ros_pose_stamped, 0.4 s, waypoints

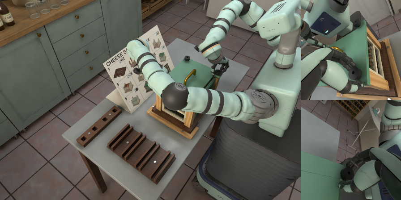R 313 38 209, 0 1 -100, -47 -88 0, 34, tips 12 16 104, 20 63 106, 5 62 105. L 486 267 210, 0 1 -100, 83 55 1, 33, tips 13 -17 104, 20 -62 105, 6 -63 105. Base. Camera 92 860 917, 40 -52 -76, -80 -60 0
right_pose: {position: {x: 0.3128, y: 0.0382, z: 0.2086}, orientation: {x: -0.970, y: 0.243, z: 0.002, w: 0.002}}
right_gripper: {position: 0.0339}
right_thumb: {thumb_x: 0.0123, thumb_y: 0.0164, thumb_z: 0.1042}
right_index: {index_x: 0.0197, index_y: 0.0632, index_z: 0.1057}
right_middle: {middle_x: 0.0053, middle_y: 0.0625, middle_z: 0.1053}
left_pose: {position: {x: 0.4859, y: 0.2673, z: 0.2098}, orientation: {x: -0.474, y: -0.881, z: -0.004, w: 0.002}}
left_gripper: {position: 0.0334}
left_thumb: {thumb_x: 0.0127, thumb_y: -0.0166, thumb_z: 0.1041}
left_index: {index_x: 0.0201, index_y: -0.0622, index_z: 0.1052}
left_middle: {middle_x: 0.0057, middle_y: -0.0629, middle_z: 0.1051}
base: {forward: 0.0000, left: 0.0000, turn_left: 0.000}

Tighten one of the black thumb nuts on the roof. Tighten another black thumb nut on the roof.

right_pose: {position: {x: 0.3124, y: 0.0377, z: 0.2095}, orientation: {x: -0.977, y: -0.215, z: -0.004, w: 0.001}}
right_gripper: {position: 0.0341}
right_thumb: {thumb_x: 0.0125, thumb_y: 0.0166, thumb_z: 0.1042}
right_index: {index_x: 0.0199, index_y: 0.0639, index_z: 0.1057}
right_middle: {middle_x: 0.0053, middle_y: 0.0624, middle_z: 0.1053}
left_pose: {position: {x: 0.4848, y: 0.2679, z: 0.2101}, orientation: {x: -0.040, y: -0.999, z: 0.002, w: -0.002}}
left_gripper: {position: 0.0335}
left_thumb: {thumb_x: 0.0128, thumb_y: -0.0164, thumb_z: 0.1041}
left_index: {index_x: 0.0201, index_y: -0.0615, index_z: 0.1051}
left_middle: {middle_x: 0.0056, middle_y: -0.0631, middle_z: 0.1051}
base: {forward: 0.0001, left: -0.0001, turn_left: 0.000}
